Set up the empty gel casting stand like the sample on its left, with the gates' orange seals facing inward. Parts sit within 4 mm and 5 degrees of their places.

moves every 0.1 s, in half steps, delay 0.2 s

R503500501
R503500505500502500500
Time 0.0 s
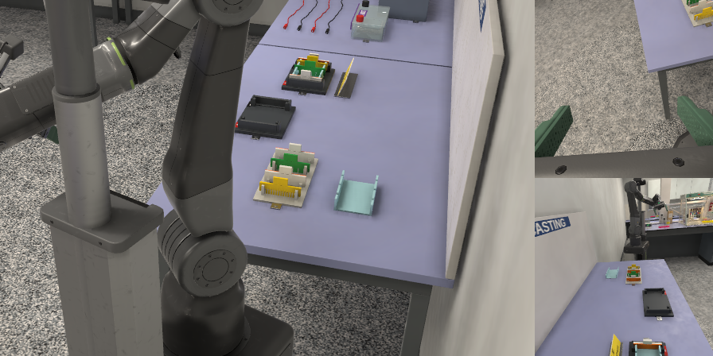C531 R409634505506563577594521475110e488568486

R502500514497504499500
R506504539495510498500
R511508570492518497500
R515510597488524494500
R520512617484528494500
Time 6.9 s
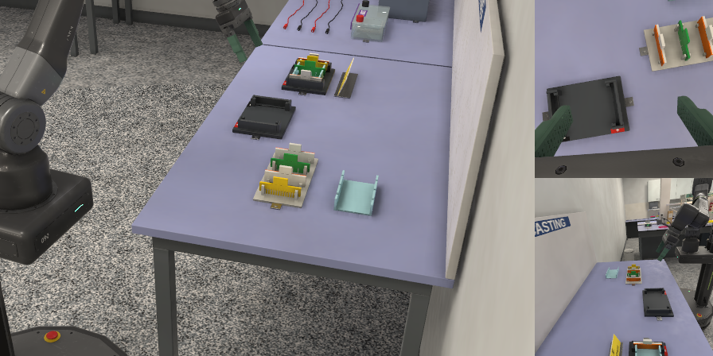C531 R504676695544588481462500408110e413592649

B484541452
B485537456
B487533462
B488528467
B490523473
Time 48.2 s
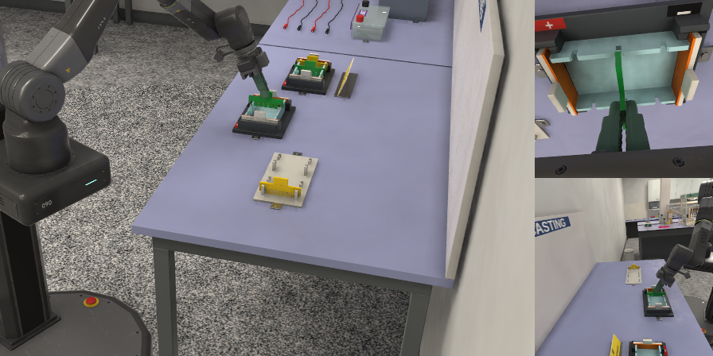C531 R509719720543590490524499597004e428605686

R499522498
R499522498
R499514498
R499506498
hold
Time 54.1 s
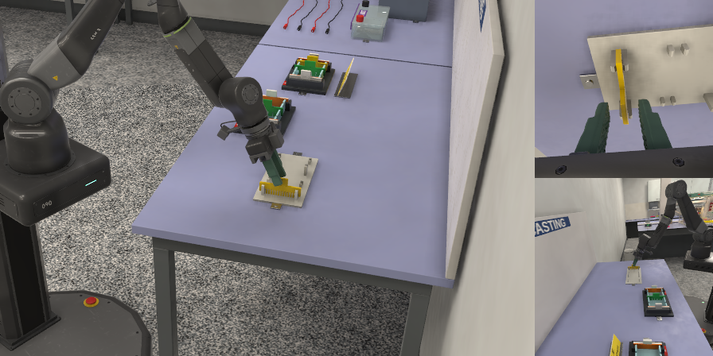C531 R518726616542590490523499597030e445596631

R497500499
hold
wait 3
R497494499
R497484499
R499462498
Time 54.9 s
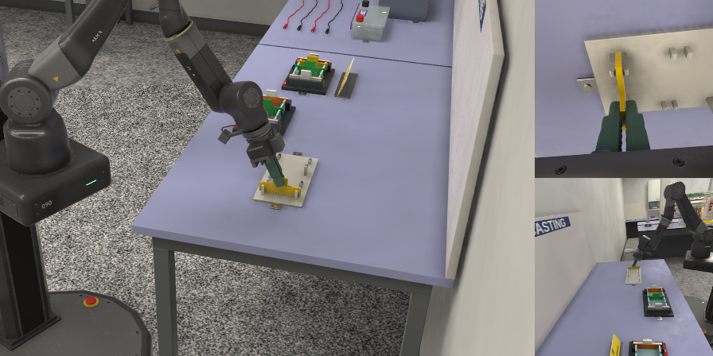C531 R518727617542590491523499597004e446597631

R498440501
R497426502
R497424507
R497438521
R497458543
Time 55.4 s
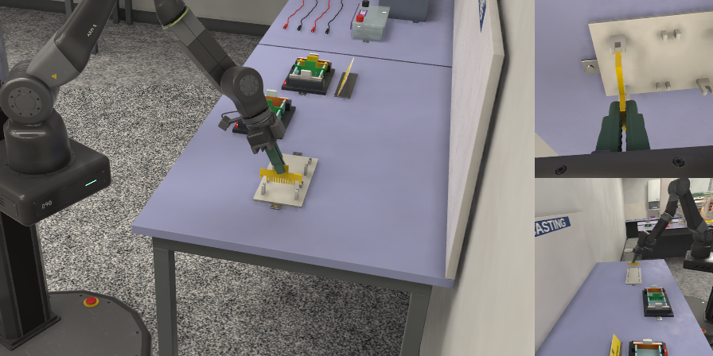C531 R518714617542590491523499597004e435589632

R494480575
R491492601
R489498616
R491500622500500500500
R491500622
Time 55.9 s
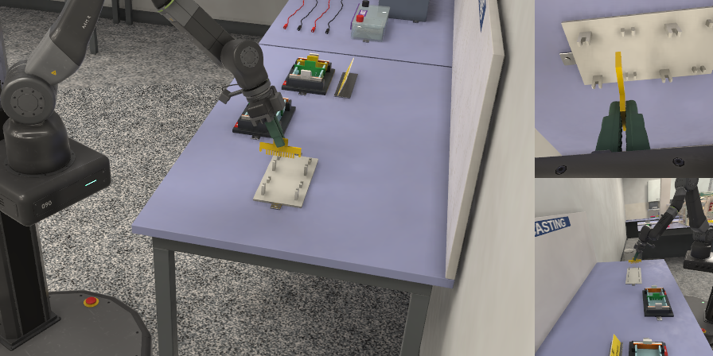C531 R517707638542590490524500597004e430586642

R491498622
R489498624
R490498625
R489500624
R491498622
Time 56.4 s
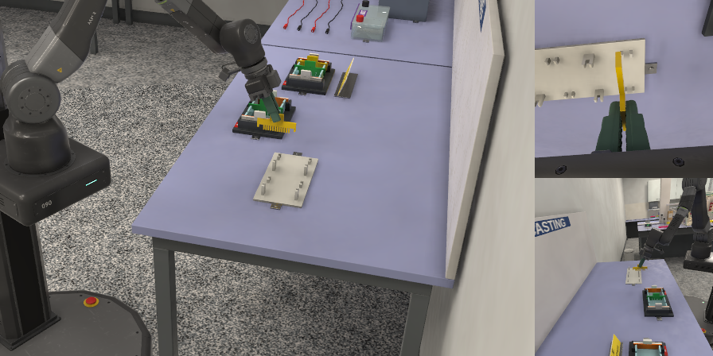C531 R515707668542590490524500597004e428589658

R491500622
R491498622
R491498622
R491498622501500502500
R492502617
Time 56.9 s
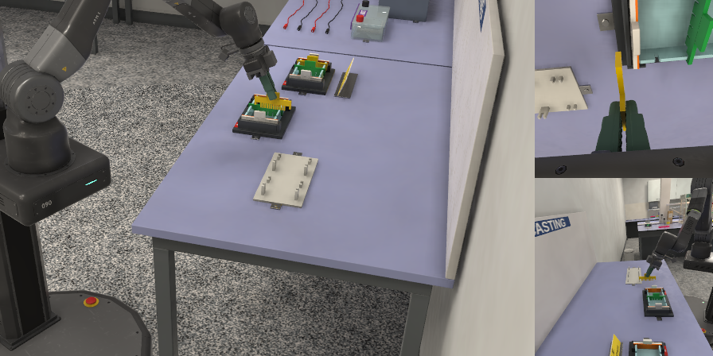C531 R513707701542590490524500597004e427596675

R493508607
R494520583
R495532555
R498538527
R500538507
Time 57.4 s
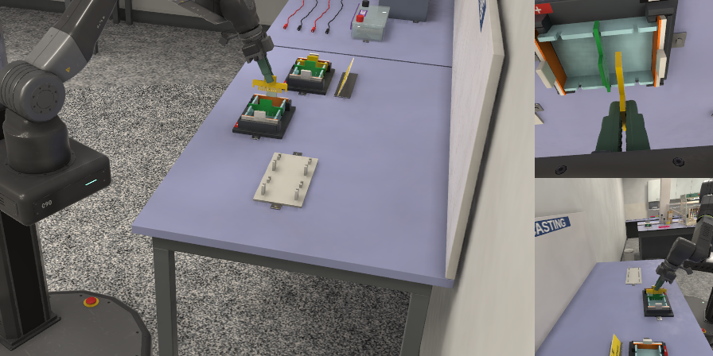C531 R512710729541591490524500597004e427607689

R499528498
R498516497
hold
hold
hold
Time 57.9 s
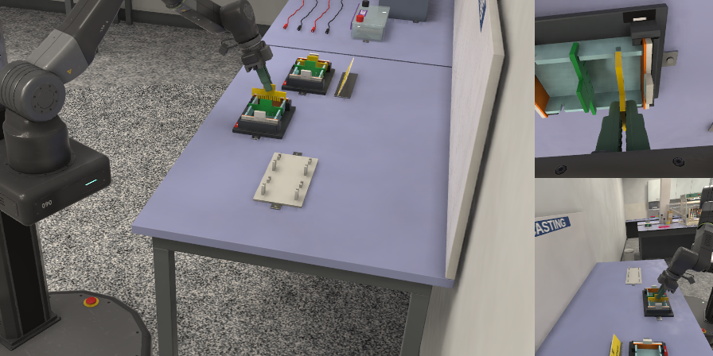C531 R511718731541590490524500597004e428610691

hold
R501498497
R502498496
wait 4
R502500499
R502506499
R499512498
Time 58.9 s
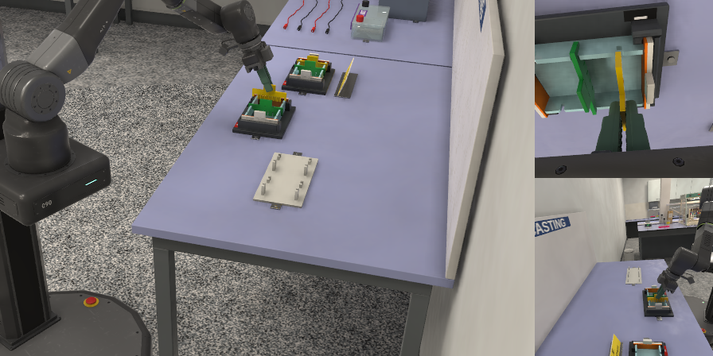C531 R512718731541590490524500597004e429611691

R499518498
R499524498
R499524498
R499520498
R499512498
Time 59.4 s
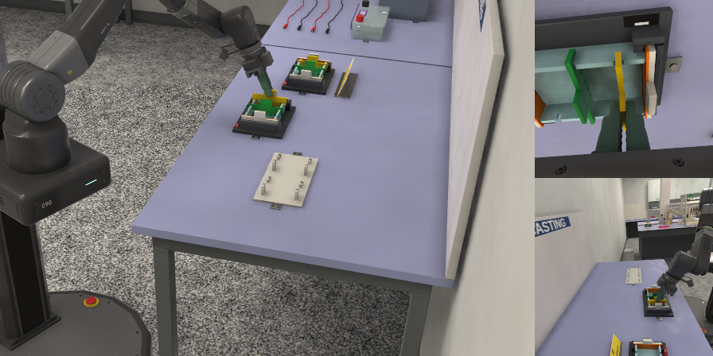C531 R512723731541591490524500597004e430613692

R499506498
R499502498
R499502498500500500500
hold
hold
R499502498500500500512
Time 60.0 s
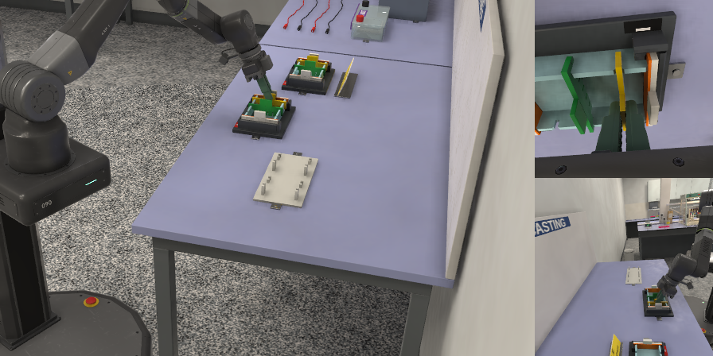C531 R512725731542590490524500597004e431614693

hold
hold
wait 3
R499492498
R499482498
R498464497
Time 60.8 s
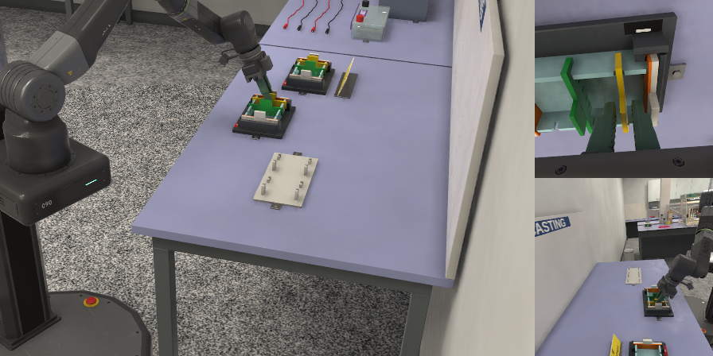C531 R512725731542590490524500597016e431614693

R493450493500500500524
R479442482
R464442471500500500540
R446442456500500500540
R432444446500500500540
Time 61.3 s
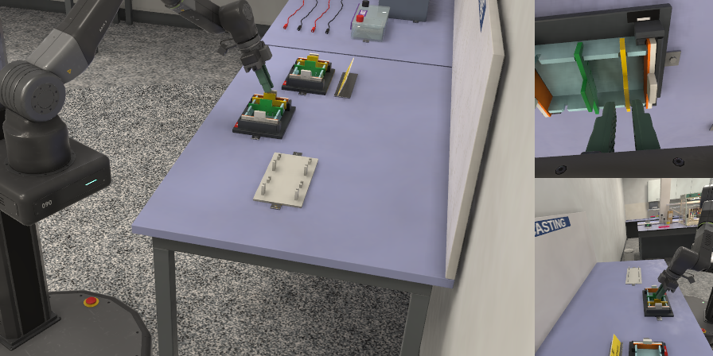C531 R509714729542590490524500597016e425605688

R432448446500500500540
R444456453500502500540
R464472471500502500540
R480486484498500501537
hold
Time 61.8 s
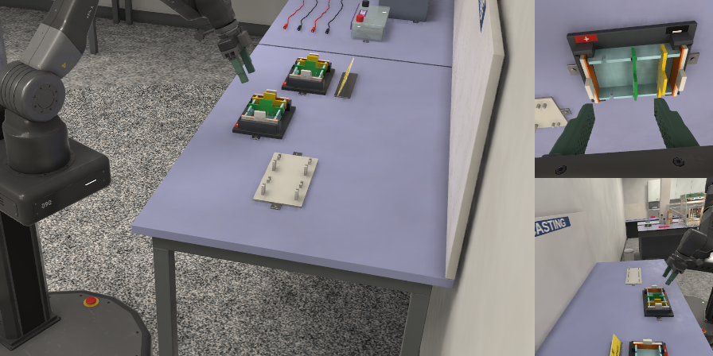C531 R494701717542590490524500597084e413590677

R498498497
hold
hold
hold
hold
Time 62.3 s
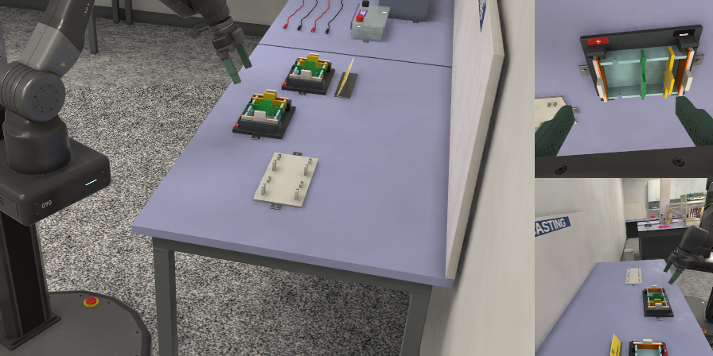C531 R492700716542590489524501597110e413589676

hold
hold
hold
hold
hold
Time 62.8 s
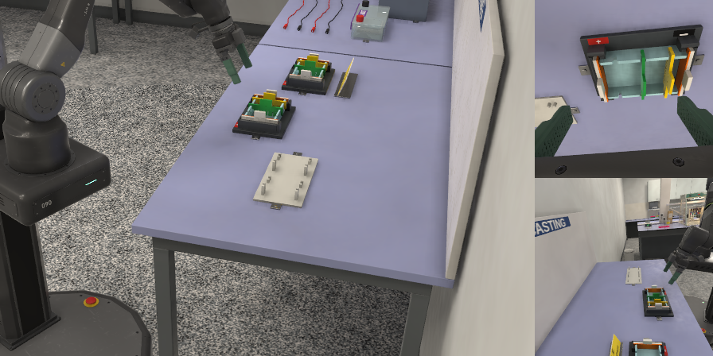C531 R492700716542590489524501597110e413589676

hold
hold
hold
hold
hold
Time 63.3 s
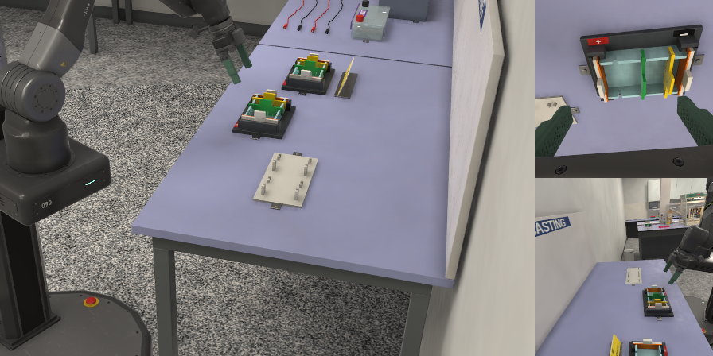C531 R492700716542590489524501597110e413589676

done
